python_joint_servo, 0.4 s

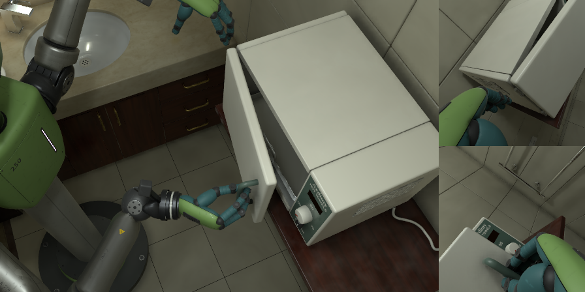R joints 78 21 -56 102 7 -62 149, 666 28 143, 60 80 8, 80 -60 0, 0, tips 15 39 124, 21 53 126, 5 49 124, -13 50 122, -28 58 110. L joints -11 136 50 83 115 -89 35, 461 319 234, 0 0 -100, -99 -14 0, 96, tips 15 12 123, 21 -106 124, 4 -106 125, -13 -107 122, -28 -104 102. Camera 707 -311 981, -13 45 -89, 94 34 3
right.servo_j([1.361, 0.360, -0.969, 1.775, 0.128, -1.089, 2.597])
right.gripper.move(0.000)
right.move_thumb(0.015, 0.039, 0.124)
right.move_index(0.021, 0.053, 0.126)
right.move_middle(0.005, 0.049, 0.124)
right.move_ring(-0.013, 0.050, 0.122)
right.move_little(-0.028, 0.058, 0.110)
left.servo_j([-0.188, 2.368, 0.880, 1.457, 2.012, -1.560, 0.605])
left.gripper.move(0.096)
left.move_thumb(0.015, 0.012, 0.123)
left.move_index(0.021, -0.106, 0.124)
left.move_middle(0.004, -0.106, 0.125)
left.move_ring(-0.013, -0.107, 0.122)
left.move_little(-0.028, -0.104, 0.102)

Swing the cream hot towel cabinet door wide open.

right.servo_j([1.414, 0.428, -0.969, 2.077, 0.215, -1.475, 2.589])
right.move_index(0.022, 0.054, 0.125)
right.move_middle(0.005, 0.051, 0.123)
right.move_ring(-0.012, 0.051, 0.122)
right.move_little(-0.028, 0.059, 0.109)
